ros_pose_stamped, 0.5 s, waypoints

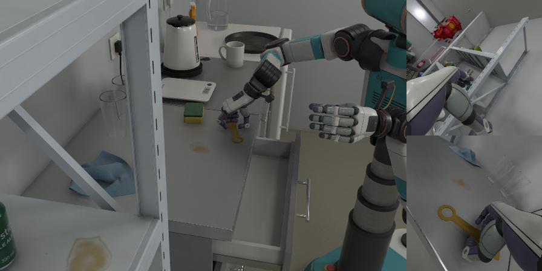R 404 -335 867, 2 0 -100, 91 -42 2, 16, tips 17 23 104, 17 72 105, 6 36 87, -9 31 78, -18 33 70. L 538 131 1193, 69 -72 4, -67 -65 -37, 93, tips 15 10 122, 21 -103 119, 4 -105 123, -13 -106 119, -28 -101 98. Camera 1182 701 1635, -46 -72 -52, -85 53 1
right_pose: {position: {x: 0.4041, y: -0.3353, z: 0.8669}, orientation: {x: 0.843, y: 0.538, z: 0.005, w: 0.006}}
right_gripper: {position: 0.0164}
right_thumb: {thumb_x: 0.0170, thumb_y: 0.0227, thumb_z: 0.1042}
right_index: {index_x: 0.0170, index_y: 0.0717, index_z: 0.1053}
right_middle: {middle_x: 0.0064, middle_y: 0.0365, middle_z: 0.0867}
right_ring: {ring_x: -0.0086, ring_y: 0.0309, ring_z: 0.0785}
right_little: {little_x: -0.0184, little_y: 0.0327, little_z: 0.0703}
left_pose: {position: {x: 0.5383, y: 0.1315, z: 1.1931}, orientation: {x: 0.575, y: -0.388, z: 0.703, w: 0.156}}
left_gripper: {position: 0.0931}
left_thumb: {thumb_x: 0.0150, thumb_y: 0.0097, thumb_z: 0.1220}
left_index: {index_x: 0.0213, index_y: -0.1034, index_z: 0.1191}
left_middle: {middle_x: 0.0040, middle_y: -0.1049, middle_z: 0.1229}
left_ring: {ring_x: -0.0126, ring_y: -0.1056, ring_z: 0.1194}
left_little: {little_x: -0.0284, little_y: -0.1015, little_z: 0.0984}

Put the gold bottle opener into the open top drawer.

right_pose: {position: {x: 0.4028, y: -0.3361, z: 0.8636}, orientation: {x: 0.843, y: 0.538, z: 0.002, w: 0.002}}
right_gripper: {position: 0.0087}
right_thumb: {thumb_x: 0.0180, thumb_y: 0.0277, thumb_z: 0.1042}
right_index: {index_x: 0.0180, index_y: 0.0665, index_z: 0.1053}
right_middle: {middle_x: 0.0064, middle_y: 0.0363, middle_z: 0.0864}
right_ring: {ring_x: -0.0086, ring_y: 0.0309, ring_z: 0.0783}
right_little: {little_x: -0.0180, little_y: 0.0329, little_z: 0.0707}
left_pose: {position: {x: 0.5383, y: 0.1300, z: 1.1931}, orientation: {x: 0.575, y: -0.388, z: 0.703, w: 0.156}}
